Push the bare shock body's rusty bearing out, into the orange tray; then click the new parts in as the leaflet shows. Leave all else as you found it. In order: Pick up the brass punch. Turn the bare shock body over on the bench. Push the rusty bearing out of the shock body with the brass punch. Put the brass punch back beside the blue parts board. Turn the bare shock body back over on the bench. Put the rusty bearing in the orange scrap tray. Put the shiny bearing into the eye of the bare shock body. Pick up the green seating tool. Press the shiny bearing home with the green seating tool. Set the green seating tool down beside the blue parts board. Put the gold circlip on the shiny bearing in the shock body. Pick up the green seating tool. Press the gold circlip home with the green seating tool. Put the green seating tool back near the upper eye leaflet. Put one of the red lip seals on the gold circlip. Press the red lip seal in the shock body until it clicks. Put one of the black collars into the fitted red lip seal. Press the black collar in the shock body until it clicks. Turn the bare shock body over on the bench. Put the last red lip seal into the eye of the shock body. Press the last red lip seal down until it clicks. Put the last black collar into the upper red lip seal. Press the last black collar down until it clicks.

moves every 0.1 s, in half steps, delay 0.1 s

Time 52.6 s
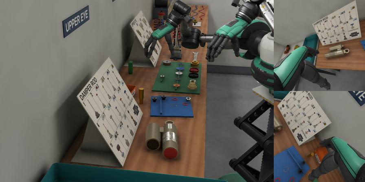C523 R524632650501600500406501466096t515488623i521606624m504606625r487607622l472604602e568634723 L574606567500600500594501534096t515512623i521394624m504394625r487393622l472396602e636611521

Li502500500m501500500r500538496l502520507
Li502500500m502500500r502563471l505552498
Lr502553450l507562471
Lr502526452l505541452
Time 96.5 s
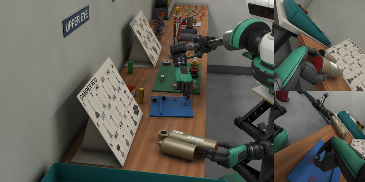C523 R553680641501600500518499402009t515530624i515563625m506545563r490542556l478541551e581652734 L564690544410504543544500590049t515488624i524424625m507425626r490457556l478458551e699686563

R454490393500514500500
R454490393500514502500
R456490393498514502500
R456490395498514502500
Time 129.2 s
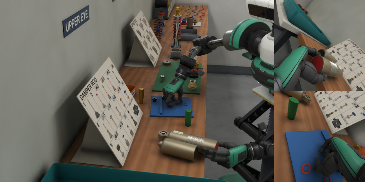C523 R541694643504600496423500436011t517528606i518564607m506544569r490540561l479539556e586649741 L564690544410504543543500590049t515488625i524424625m508425625r490457556l478458551e700687563

R500500500t500501500
hold
R500496500r500501500
R500488500t500499500i500499500m500500501r500500501l500500501
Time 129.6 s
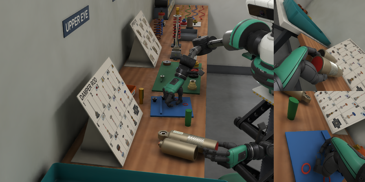C523 R542694643504600497423501436011t517528606i518564607m506544567r490541560l478540554e586649741 L564690543410504543543500590049t516488625i524424625m508425625r490457556l478458551e700687563

R500480498m500500502r500500502
R497474494t500501500i500498500
R496470482m500500502l501499501
R491470465
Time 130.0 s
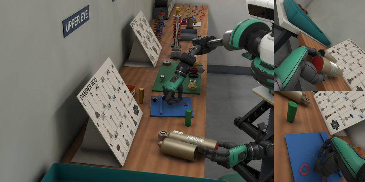C523 R541690642504600497423501436010t517528607i518564608m506544569r490541562l478540555e585649740 L564690543410504543543500590049t515488625i524424625m508425625r490457556l478458551e700687563

R484470440i500498499
R477472416t500501499
R475472400500498500500
R474474394
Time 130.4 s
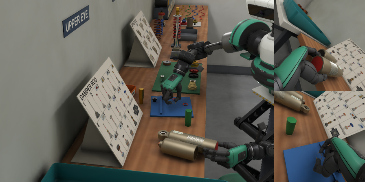C523 R537684627504600497423501436010t517528607i518564608m506544570r490541562l479540556e575655725 L564690544410504543543500590049t515488625i524424625m508425625r490457556l478458551e700687563

R474474392
R472476393
R472480393500498500500e464490394
R472488393e472484395
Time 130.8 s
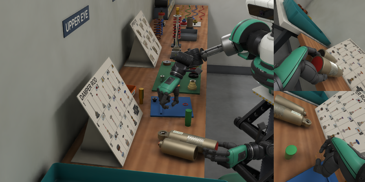C523 R532680608504600497424501435010t517528607i518564608m506544570r490541562l479540556e569656708 L564690544410504543543500590049t516488625i524424625m508425625r490457556l478458551e700687563

R472492391
R472496391498500502500
R472502393
R472508395498498502500
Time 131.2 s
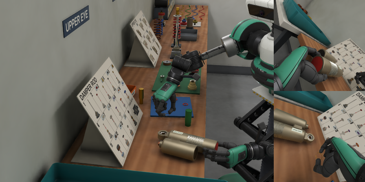C523 R526678584505600497424502435010t517528607i518564608m506544570r490541562l479540556e565652680 L564690543410504543543500590049t516488625i524424625m508425625r490457556l478458551e700687563

R476514406
R480518426
R486520453
R491518477
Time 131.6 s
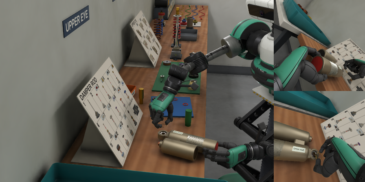C523 R523682568505600497425502434010t517528607i518564608m506544570r490541562l479540556e567648664 L564690543410504543543500590049t516488625i524424625m508425625r490457556l478458551e699687563

R495512491
R498506498
hold
hold
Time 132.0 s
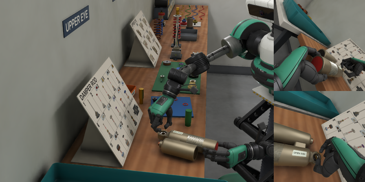C523 R522683567504600497425501434010t517528607i518564608m506544570r490541562l479540556e568649663 L564690543410504543543500590049t516488625i524424625m508425625r490457556l478458551e700687563

hold
R500504500
R502508498
R504514498
R504514498
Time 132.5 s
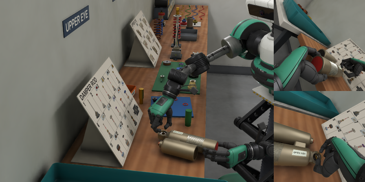C523 R522684567504600496425501434010t517528607i518564608m506544570r490541562l479540556e568649663 L564690543410504543543500590049t516488625i524424625m508425625r490457556l478458551e700687563

R502512500
R502508500
hold
hold
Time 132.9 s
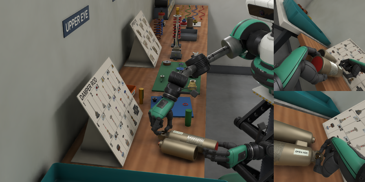C523 R522686566504600496425501434010t517528607i518564608m506544570r490541562l479540556e569650663 L564690543410504543543500590049t516488625i524424625m508425625r490457556l478458551e700687563

R500502500
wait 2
Ri500499500
Rt499500500i500499500
Rt500499500i500501500
Rt500498500i500502500
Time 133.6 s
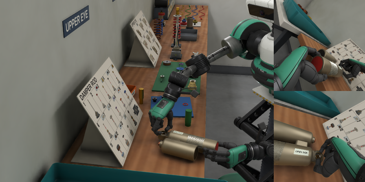C523 R523686566504600496425500434011t517528607i518564608m506544570r490541562l479540556e569650663 L564690543410504543543500590049t516488625i524424625m508425625r490457556l478458551e700687563

Rt500497500i500503500
Rt500496501i500504501
Rt500496500i499504500
hold
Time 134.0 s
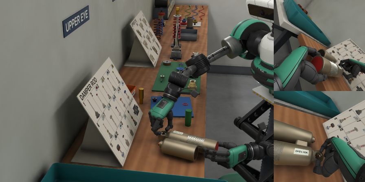C523 R523686566504600496425501434015t517525606i518566607m506544570r490541562l479540556e569650663 L564690543410504543543500590049t516488625i524424625m508425625r490457556l478458551e700687563

R500498500i499503500
R500490500i499502501
R500478500t500501501m500500504r500499504l500500504
R500462500t500501500i500499500m500500503l500500503
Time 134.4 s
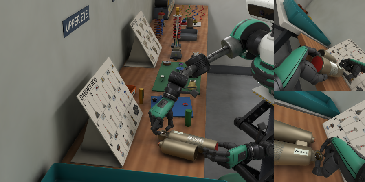C523 R522685566504600496425501434018t517523606i517570608m506543571r490540563l479539557e568650663 L564690543410504543543500590049t516488625i524424625m508425625r490457556l478458551e700687563

R500454500m500500501r500500501l500500501
R500450498t500501500i500499500m500500502r500500501l500500501e492472497
R500456498
R500468500
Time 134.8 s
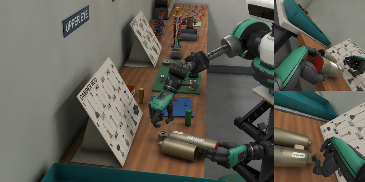C523 R522676566504600496425501434017t517524607i517569608m506543574r490540565l479539559e567645663 L564690543410504543543500590049t516488625i524424625m508425625r490457556l478458551e700687563

R500482500
hold
hold
hold
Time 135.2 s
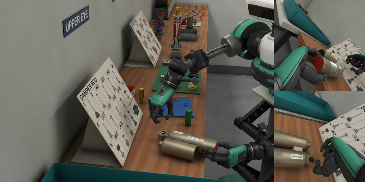C523 R522673566504600496425501434017t517524607i517569608m506543575r490540566l479539560e567644662 L564690543410504543543500590049t516488625i524424625m508425625r490457556l478458551e699687563

Rt500500501i500501502
Rt500495508i498508510
Rt501486516i497522517
Rt498474516i498530513
Rt499471508i501523505
hold
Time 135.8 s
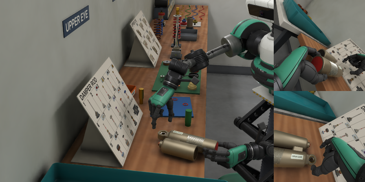C523 R522673566504600496425501434051t517504624i514597625m506543575r490540566l479539560e567644662 L564690543410504543543500590049t516488625i524424625m508425625r490457556l478458551e700687563

Rt499490498i501504499
Ri500504499
Rt499498500
hold
Rt500507501i500498501
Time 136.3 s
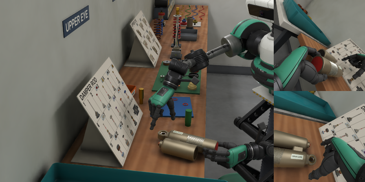C523 R522673566504600496425501434071t515489623i515606624m506543575r490540566l479539560e567644662 L564690543410504543543500590049t516488625i524424625m508425625r490457556l478458551e699687563

R504498503t500514501i500492502
R507498509t500515501i500489502 Lt505456487m499517496
R514496516t500512500i500488501
R521492524t500512500i500489500
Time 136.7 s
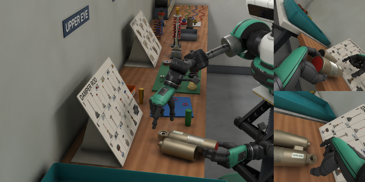C523 R523673567504600497425501434052t515503625i515596626m506543575r490540566l479539560e567644663 L564690543410504543543500590049t516488625i524424625m507425626r490457556l478458551e699687563

R530490530502502502500t500514500i500490500
R533488536t500514500i500489500
R535488538t500505500i500489500
R537488538t500502500i500489500
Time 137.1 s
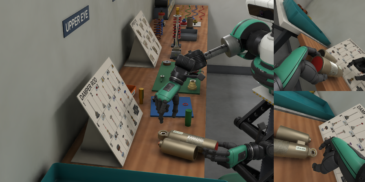C523 R530671575503600497424500435027t515519625i515580626m506543575r490540566l479539560e565648672 L564690544410504543543500590049t516488625i524424625m507425626r490457556l478458551e700687563

R537490538502500500500t500501500i500495500
R537488536t500502500i500495500
R535492538502502502500t500500499
R537494538t500502499i500495499m500500498r500501499l500500499e497504537
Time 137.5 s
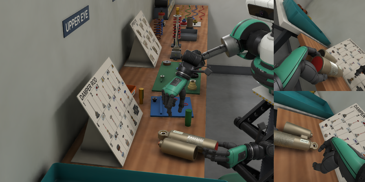C523 R537669583502600498424500435023t515520624i516573626m506543575r490540566l479539560e564650679 L564690544410504543544500590049t516488625i524424625m507426626r490457556l478458551e700687562

R537496538t500501500i500498500m500500499r500501500l500499500
R537498538502500500500t500502500i500497499m500500499r500500499l500500499
R537500538t500500501i500501500m500500501r500500501l500500501
R537500538502500500500
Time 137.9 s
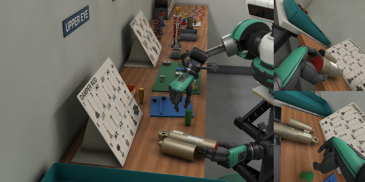C523 R544669590501600498424500435020t515521624i516570625m506543573r490540565l478539559e564651685 L564690544410505544544500590049t516488625i524424625m507426626r490457556l478458551e700687562

R535502536502500502500i499502500
R533506534t500501500
R528512529502502500500
R521514520
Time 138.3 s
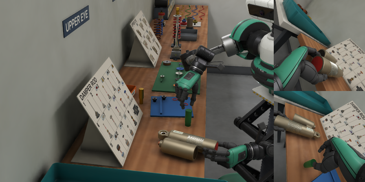C523 R551670598500600499423499436021t515521625i515572625m506543574r490541566l478539560e565654692 L564690544410505544544500590049t516488625i524424625m507426626r490457556l478458551e700687562

R511516511502500500500
R505514505
hold
R500504500
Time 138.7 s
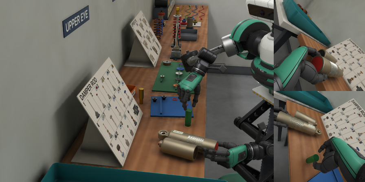C523 R553672599500600500423500436021t515522625i515572625m506543574r490541566l478539560e566655694 L564690544410505544544500590049t516488625i524424625m507426626r490457556l478458551e700687562

hold
hold
R500504498
R500508498
R500518500
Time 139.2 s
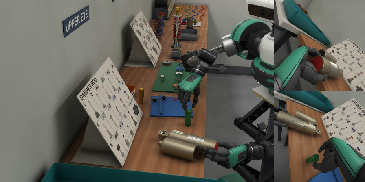C523 R553673599500600500423500436021t515522625i515572625m506543574r490541566l478539560e566656694 L564690544410505544544500590049t516488625i524424625m507426626r490457556l478458551e700687562

R500524500
R500532500
R500532500
R500530500
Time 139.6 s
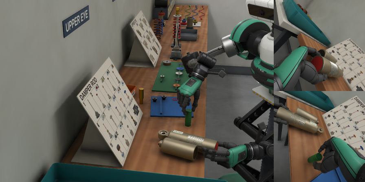C523 R553679599500600500423500436021t515522625i515572625m506543574r490541566l478539560e567658696 L564690544410505544544500590049t516488625i524424625m507426626r490457556l478458551e700687562

R498522500e503502508
R500514500
R500508500
hold
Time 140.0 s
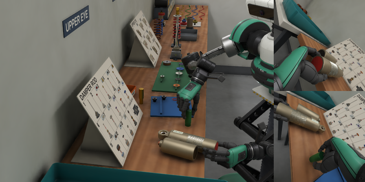C523 R552682599500600500423500436021t515522625i515572625m506543574r490541566l478539560e568658697 L564690544410505544544500590049t516488625i524424625m507426626r490457556l478458551e700687562

hold
hold
Rt500506500i500495501
Rt500512500i501490501
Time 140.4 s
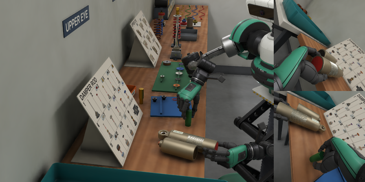C523 R552683599500600500423500436019t515523625i515571625m506543574r490541566l478539560e568659697 L564690544410505544544500590049t516488625i524424625m507426626r490457556l478458551e700687562

Rt500511500i501488500
Rt500505499i501495499l501500499
Rt500510496i501490496m500500498r500500497l501500497
Rt501517494i502484494m500500497
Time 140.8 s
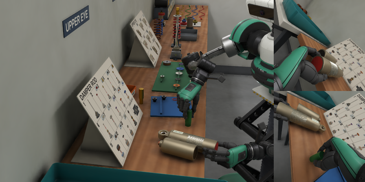C523 R552683599500600500423500436011t515528625i516566626m506543574r490541566l479539559e568659697 L564690544410505544544500590049t516488625i524424625m507426626r490457556l478458551e700687562

Rm500500497r500500497l501500497
Rt502518495i503483495m500500497r500500497l501500497
Rm500500497
Rm500500497r500500497l500500498
